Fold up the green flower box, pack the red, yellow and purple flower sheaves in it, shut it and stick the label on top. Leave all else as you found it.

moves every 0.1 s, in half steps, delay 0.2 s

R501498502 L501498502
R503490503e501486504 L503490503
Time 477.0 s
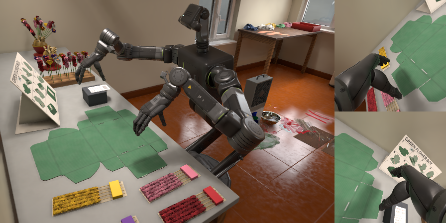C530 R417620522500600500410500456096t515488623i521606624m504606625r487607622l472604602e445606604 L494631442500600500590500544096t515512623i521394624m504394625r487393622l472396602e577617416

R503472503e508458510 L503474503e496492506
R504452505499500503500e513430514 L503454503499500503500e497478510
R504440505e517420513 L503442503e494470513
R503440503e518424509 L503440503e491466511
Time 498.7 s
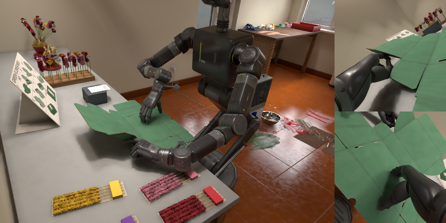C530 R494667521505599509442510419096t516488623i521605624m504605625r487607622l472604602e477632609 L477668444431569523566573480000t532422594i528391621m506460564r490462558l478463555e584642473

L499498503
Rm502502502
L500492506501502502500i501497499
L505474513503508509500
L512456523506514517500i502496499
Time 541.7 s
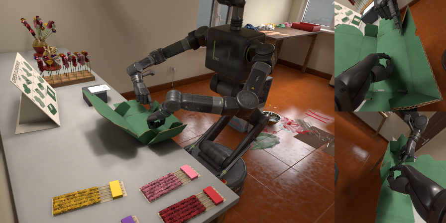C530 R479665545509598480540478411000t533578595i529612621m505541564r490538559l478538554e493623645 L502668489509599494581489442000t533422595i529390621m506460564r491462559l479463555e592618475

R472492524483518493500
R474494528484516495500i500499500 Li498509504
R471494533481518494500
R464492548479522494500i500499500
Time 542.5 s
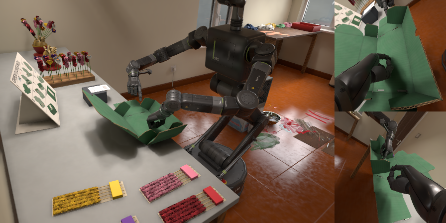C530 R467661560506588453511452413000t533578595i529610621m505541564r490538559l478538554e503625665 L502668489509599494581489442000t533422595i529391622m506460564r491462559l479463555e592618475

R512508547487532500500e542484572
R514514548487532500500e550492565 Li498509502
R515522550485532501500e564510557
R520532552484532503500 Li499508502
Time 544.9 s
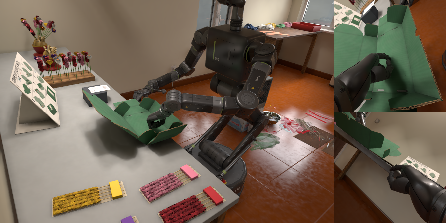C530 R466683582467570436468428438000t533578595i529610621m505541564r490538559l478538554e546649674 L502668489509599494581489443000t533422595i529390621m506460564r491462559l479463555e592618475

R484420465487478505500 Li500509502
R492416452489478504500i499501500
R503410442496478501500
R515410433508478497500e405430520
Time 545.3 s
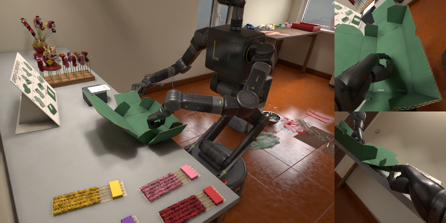C530 R464668576473564428478423440000t533578595i529609622m505541564r490538559l478538554e537646675 L502668489509599494581489443000t533422595i529390621m506460564r491462559l479463555e592618475

R525418424518478496500i500502499e382404519 Li499510503
R531432418521478495500e376394502
R534452414521480495500i501503499
R537466416520480497500e405424456
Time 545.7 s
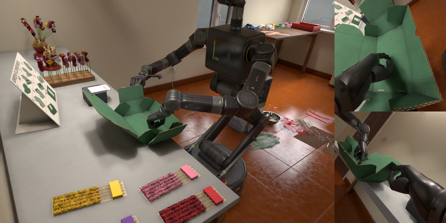C530 R468653562486570430486429431000t533578595i528609622m505541564r490538559l478538554e516630677 L502668489509599494581489443000t533422595i529391621m506460564r491462559l479463555e592618475

R540482419520480497500e424446445 Li499510504
R541494421520480497500i501501499
R538506430520482497500
R531514441516486499500 Li499508503
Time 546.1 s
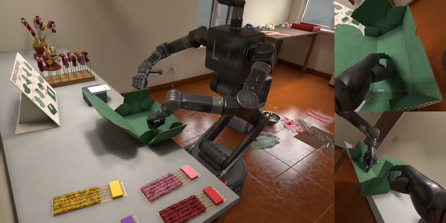C530 R476649546496580440494439421000t533578595i528610621m505541564r490538559l478538554e500618668 L502668489509599494581489443000t533422595i529391622m506460564r491462559l479463555e592618475

R523514456511490501500i502501499
R517514469506494500500i502501500
R515514476i502500500
R511512483
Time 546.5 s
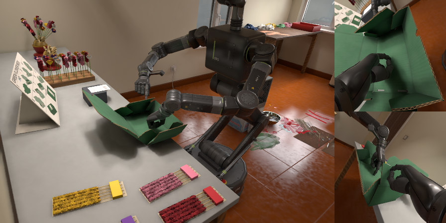C530 R481652538500584446500446416000t533578595i529611620m505541564r490538559l478538554e495617659 L502668489509599494581489442000t533422595i529391622m506460564r491462559l479463555e592618475

R494486515496506501500
R476454546490510501500i501499501
R465426558488512502500 Li499508502
R466414548492508501500i500498501
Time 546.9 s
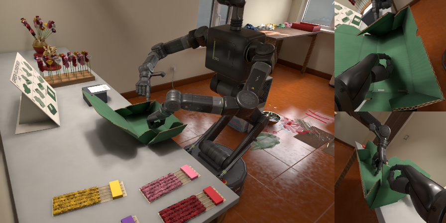C530 R480649539498583444498444417000t533578595i530612621m505541564r490538559l478538554e496616662 L502668489509599494581490442000t533422595i529390622m506460564r491462559l479463555e592618475

R470416523507498502500e487450517 Li499508502
R469424502522490501500i499500500
R467434490530484502500
R468442486534482501500
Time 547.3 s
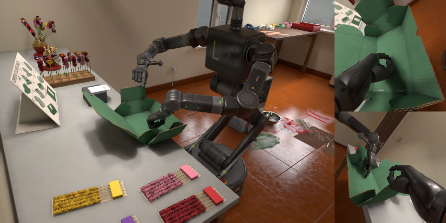C530 R474634546497584446498446416000t533578595i530610622m505541564r490538559l478538554e494607666 L502668489509599494581489443000t533422595i529390621m506460564r491462559l479463555e592618475

R470446485535480503500
R471446484533482504500 Li498508503
R472446486533482504500
R472446486532482502500
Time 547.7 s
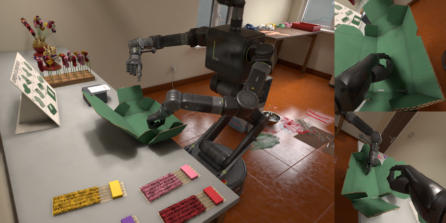C530 R468623544502594466510466407000t533578595i529610622m505541564r490538559l478538554e487601654 L502668489509599494581489442000t533422595i529390621m506460564r491462559l479463555e592618475

R477456489528484501500
R484468491522488501500
R492482496513494502500
hold
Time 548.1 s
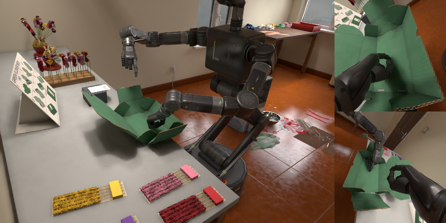C530 R463615543504599484521484403000t533578595i529610622m505541564r490538559l478538554e483594641 L502668489509599494581489442000t533422595i529390621m506460564r491462559l479463555e592618475

hold
R500500500
hold
hold
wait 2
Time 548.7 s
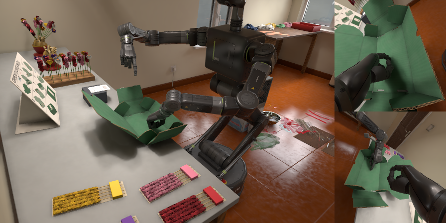C530 R463614543503599487521486403000t533578595i529610622m505541564r490538559l478538554e482593639 L502668489509599494581489442000t533422595i529390621m506460564r491462559l479463555e592618475

hold
Rt500498502
Rt499484516i498499501m500498512r500498505l501499501
Rt494457529i495498502m500509540r500496524l502495514
Rt489431528i493496502m499541557r498525556l500505540 Li498507503
Rt486428514i494496502m499565547r497564556l495539552
R500498500t487448500m499556521r498565536l493569533
Rm499529503r499543508l496557510
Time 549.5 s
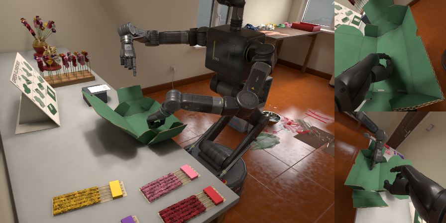C530 R463614543503599487521486403042t526526626i523607624m505560615r489543602l477534583e482593639 L502668489509599494581489442000t533422595i529390622m506460564r491462559l479463555e592618475

Rm500511499r500517498
Rr500509498l499510496
Rl499506497 Li499507502
hold
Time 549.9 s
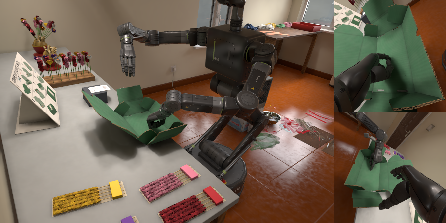C530 R463614543503599487521486403096t516489623i521606624m504605626r487602622l473599605e482593639 L502668489509599494581489442000t533422595i529390622m506460564r491462559l479463555e592618475

R501502496501498502500t500510501i500495501m500494499r500493500l500494503
R499506490501494504500t500516501i500489501m500489500r500487500l500491505
R498512482504488505500t500516501i500488501m500488500r500488500l500491504 Li498507502
R495518474505484509500t500513500i500488500m500487500r500488500l500491503
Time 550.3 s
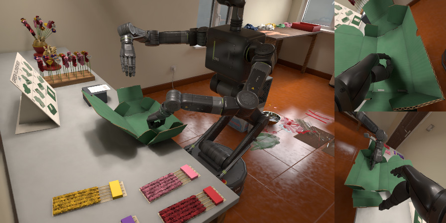C530 R463614543503599487522486403094t515493624i521602625m504603625r488602622l472600605e482593638 L502668489509599494581489442000t533422595i529390622m506460564r491462559l479463555e592618475

R494520470506480511500t500513500i500489500m500488500r500488500l500489502
R493522468506478511500t500514500i500489500m500488500r500488500l500489500
R493520468506478511500t500513500i500489500m500488500r500488500
R495522466506480513500i500489500m500488500r500488500
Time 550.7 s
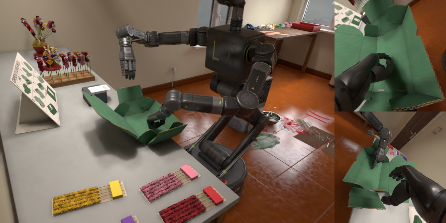C530 R461618538498599490534491406060t515512624i521586626m504587625r488586621l473583611e482593630 L502668489509599494581489442000t533422595i529390621m506460564r491462559l479463555e592618475

R493522468506480513500t500502500i500490500m500490500r500495500l499500499
R493526468508480512500t500501500i500494500m500495500r500495500l500495500
R493528468508480510500t500503500m500499500r500498500
R493534468506480511500t501517496i500492498m500496499e509498453
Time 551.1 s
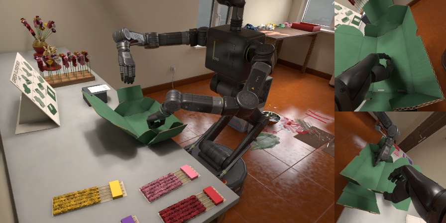C530 R460622532492599494547498412037t515521624i521573626m504573625r488574622l472579609e483592620 L502668489509599494581489442000t533422595i529390621m506460564r491462559l479463555e592618475

R492540475505484509500t500501500i500498500m500499500e509500463
R492542484503490508500i500501500
R493542492501494504500
R492542496
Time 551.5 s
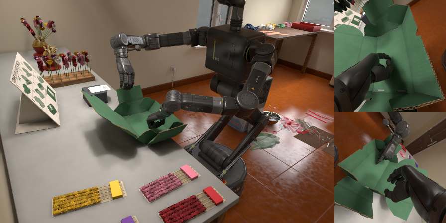C530 R458629527486599497557505418026t516529623i521568625m504571625r488572622l473574609e484592612 L502668489509599494581490442000t533422595i529390621m506460564r491462559l479463555e592618475

R493542498
R495544498
R493542498
R493544498
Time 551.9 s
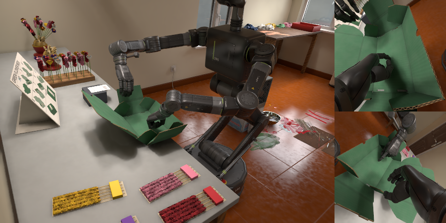C530 R457638526485599497559506419033t515523624i521571625m504571625r488572622l473574609e485596610 L502668489509599494581490442000t533422595i529390621m506460564r491462559l479463555e592618475

R493544498
R496546499
R494546500t500501500i500499500m500499500r500496500l500496500
R493542498t501511498i500495499m500497499
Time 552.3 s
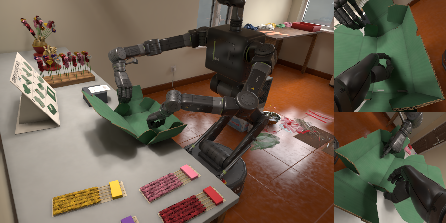C530 R455647525486599497559506419033t515523624i521571625m504571625r488572622l473574609e486601609 L502668489509599494581490442000t533422595i529390621m506460564r491462559l479463555e592618475

R496534499t500502500i500498500m500498500r500498500l500498500 Li498508503
R497524499t499503500i500496500m500496500r500495500l500495500
R498514501t499501501i500497501m500496501
Ri500496500m500496500r500495500l500495500
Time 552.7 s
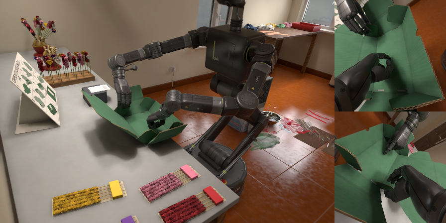C530 R454655525485599497559506419025t516528624i521568625m504569625r488569622l473570609e487604607 L502668489509599494581490442000t533422595i529390621m506460564r491462559l479463555e592618475

Rt500504500i500495500m500495500r500497500l500497500
R500498500t501511497i500494498m500496499
Rt502522492i500488496m500494498r500496500l500496500
Rt500502500i500497500m500496500r500495500l500495500
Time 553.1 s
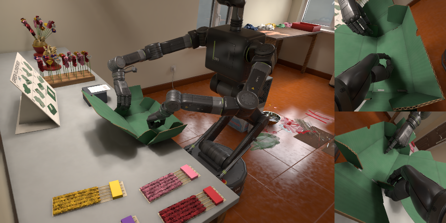C530 R454656525485599497559506419018t515531624i521563625m504564625r488563622l472565609e488604607 L502668489509599494581490442000t533422595i529390621m506460564r491462559l479463555e592618475

Rt499496503m500497501r500495500l500495500
Rt499489503i500506502m500497501r500495500l500495500
Rm500496501r500495500l500495500
Rm500495500r500495500l500495500
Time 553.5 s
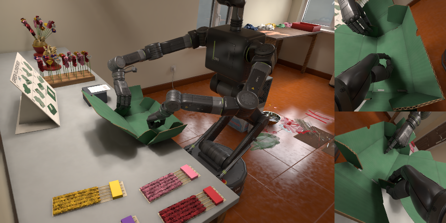C530 R454656525485599497559506419007t515536624i521559625m504559625r488558622l472559609e488604607 L502668489509599494581490442000t533422595i529390621m506460564r491462559l479463555e592618475

Rm500495500r500495500l500496500
Rt501505499i500497499m500498499r500499500l501500500
Rt502522493i500488496m500495497r500501500
Rt500501501i500498500m500498500r500499500l500499500
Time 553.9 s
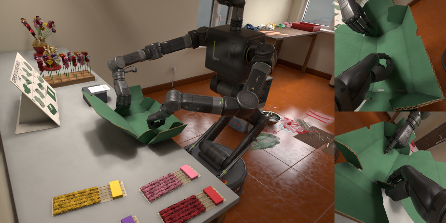C530 R454656525485599497559506419012t515531624i521564626m504553625r488552622l472554609e488604607 L502668489509599494581490442000t533422595i529390621m506460564r491462559l479463555e592618475

Rt499495502i500499501m500501501r500499500
Ri500501502r500499499
Ri500497501 Li498509503
Rt500499500i500495500
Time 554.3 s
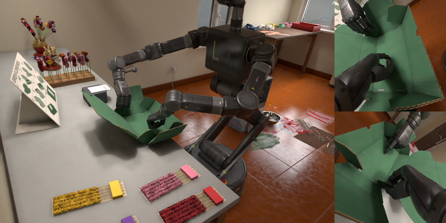C530 R454656525485599496559506419007t515534624i521559625m504553626r488552622l472553609e488604607 L502668489509599494581490442000t533422595i529390621m506460564r491462559l479463555e592618475

Ri500494500
Rt501506499i500495499m500498499
Rt503524492i499490496m500494497r500498499
Rt500504500i500498500m500497500r500499500
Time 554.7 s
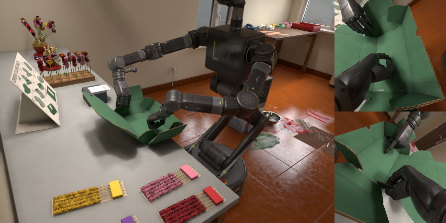C530 R454656525485599497559506419006t515532625i521553626m504554626r488552621l472553609e488604607 L502668489509599494581490442000t533422595i529390621m506460564r491462559l479463555e592618475

Rt501508498i500495498m500497499r500495500l500497500
Rt503523490i499485493m500493496r501497499l500496500
Rt506539477i498478488m501489493r501495498
Rt506541475i497478488m501489493r501494497
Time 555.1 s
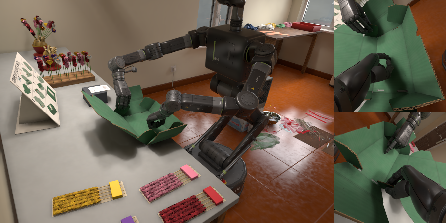C530 R454656525485599496559506419000t515537624i521551625m504552625r487551622l472551609e488604607 L502668489509599494581490442000t533422595i529390621m506460564r491462559l479463555e592618475

Rt506541476i497477488m501488494r501495498 Li497509503
Rt506540476
R503500503i497476487r501494497
R508504504m499488493
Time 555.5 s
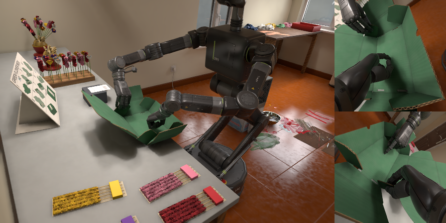C530 R454656525485599496559506419000t516539624i521551625m505551625r488551621l472549609e488604607 L502668489509599494581490442000t533422595i529390621m506460564r491462559l479463555e592618475

R512508504
R515508506501502502500e497504522
R515510507499504503500r501496498e494504525
R515512507
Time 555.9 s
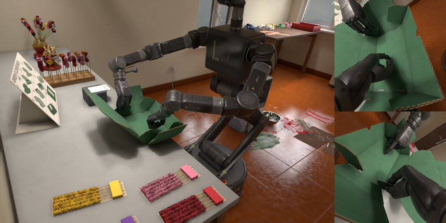C530 R456656525485599496559505419000t516539624i521551625m507550624r488549620l472549609e487605609 L502668489509599494581490442000t533422595i529390621m506460564r491462559l479463555e592618475

R517514507501502502500 L508516497
R516516505503502503500i497475486r500498499 L508504497i498509503
R516518505506504504500 L507476496494504494500
R516518505506504504500 L506434494497512499500
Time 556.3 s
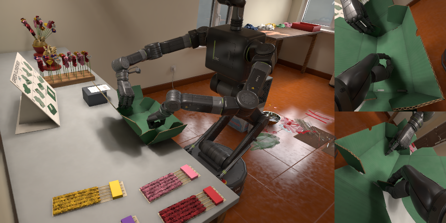C530 R458657526482598495557506418000t516539624i521551625m507550624r488549620l472549609e487605613 L502668489509599494581489442000t533422595i528390621m506460564r491462559l479463555e592618475

R515518507506504504500 L509396490502516506500i500504501
L518380485506510511500i502494498
L533394480509498514500i502492497
R503512503 L550410473512484517500e575482460
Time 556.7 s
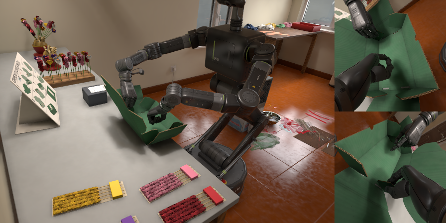C530 R460658526478598498555510417000t517539624i521551625m507550623r488548619l472549609e486606616 L503655487507600494576490436000t533422595i527398624m506460564r491462559l479463555e594612471

L563428468513474519500e598490460
L567436467513468521500
Rt504539476m498490495r501499500 L564444470513466521500
L561456473512466521500
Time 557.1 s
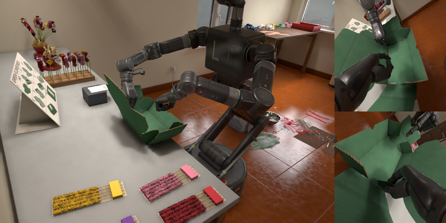C530 R461658526478598498555511417000t517539624i521551625m507550623r488548619l472549609e486606616 L513638482495600501584504445000t533422595i529391621m506460564r491462559l479463555e611610464

Ri497474485m499491496 L557472474509466520500
Ri497473485m501492497 L552484474506466519500
L549496475506464519500
L545504478504464518500
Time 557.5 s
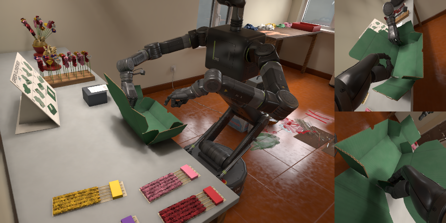C530 R461659526478598498555511417000t516539623i521551626m505550624r489548620l472549609e486606616 L524630477480598505592521467000t533422595i529391621m506460564r491462559l479463555e631609462

L544512481502462518500
L542516481502464518500
L542522481501462516500
L542520481501462516500
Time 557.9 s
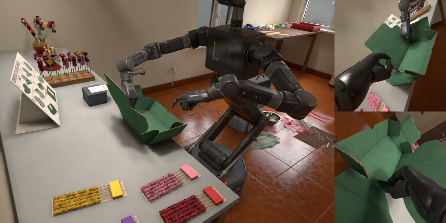C530 R461659526478598498555511417000t516540623i521552626m505550624r489548620l472549609e486606615 L532631472467594501594533491000t533422595i529390621m506460564r491462559l479463555e649607464

L537518485501466515500
Rt503538477i497472484m500491496r499500500 L528514490500474513500
L515508495501484508500
L508504497
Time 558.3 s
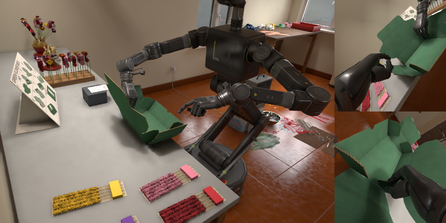C530 R461659526478598498555511417000t516540623i521552626m505550624r489548620l472549609e486606615 L540635467458590493589543514000t533422595i529391621m506460564r491462559l479463555e661604467

hold
Rm499491495r501499500
hold
hold
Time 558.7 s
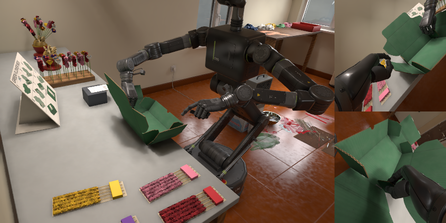C530 R461659526478598498555511417000t516540623i521552626m505550624r488549620l472549609e486606615 L541636467456589491587545518000t533422595i529391621m506460564r491462559l479463555e662604468

Lt500506508i499500501m500501505
Lt497526523i496501502m500499526r500504511l500502503
Lt490564531i494503502m499474552r498492544l501502526
Lt487575521i494504502m499441554r495456561l497480550
Rm500492496 Lt487556508m499443534r495430548l491442546
Lt490535497m500463510r498439519l492433522
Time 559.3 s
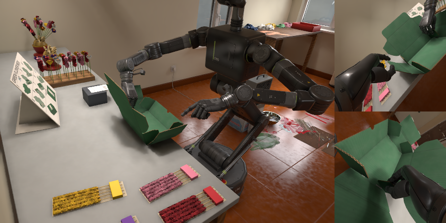C530 R461659526478598498555511417000t516540623i521552626m505550624r488549620l472549609e486606615 L541636467456589491587545518026t528462624i524392623m505451605r491464588l480467570e662604468

Lt494516497m500482500r502468500l497457501
Lt497509497m500489499r502489498l501482494
Ll501493496
Ri497471483
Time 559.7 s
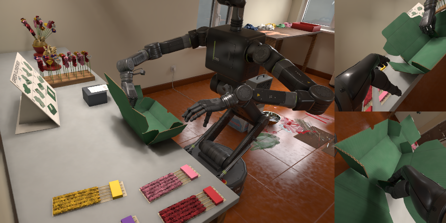C530 R461659526478598498555511417000t516540623i521552626m505550624r488549620l472549609e486606615 L541636467456589491587545518096t515510624i521394624m504398626r487396622l471402606e662604468

Lt500501500
hold
hold
hold
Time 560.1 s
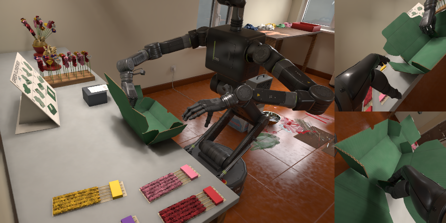C530 R461659526478598498555511417000t516540623i521552626m505550624r488549620l472549609e486606615 L541636467456589491587545518096t515513623i521394624m504394625r488393622l473399604e662604468

L509514482
L520532466
L528552457500498500500
Rt502538478m499493497 L526562464
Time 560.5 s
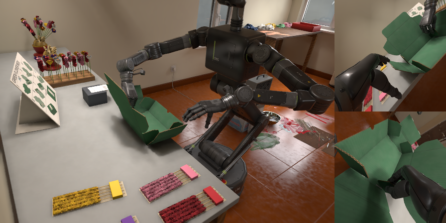C530 R461659526478598498555511417000t516540623i521552626m505550624r488549620l472549609e486606615 L543639463456589491587545518096t515512623i521394624m504393625r488393622l473399604e664603468

L518558473
L511546483
L498536501
L487534519
